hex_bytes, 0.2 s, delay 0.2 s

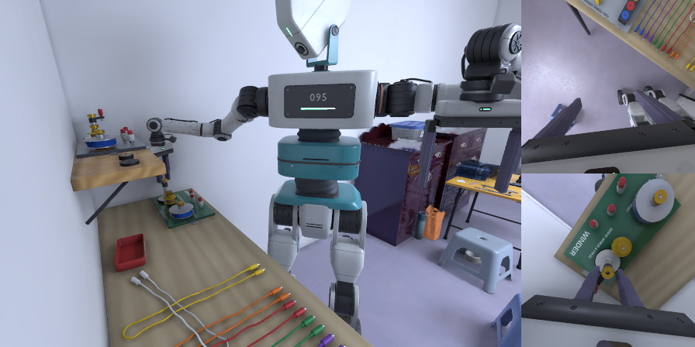R -479 394 1138, 0 100 -1, -44 -1 -90, 41. L 412 197 490, 0 100 0, -96 0 28, 128. Base. Camera 515, -1 32 95, 100 3 0

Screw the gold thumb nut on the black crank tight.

8008008007FD8027EAAED800800800800800800000800800800
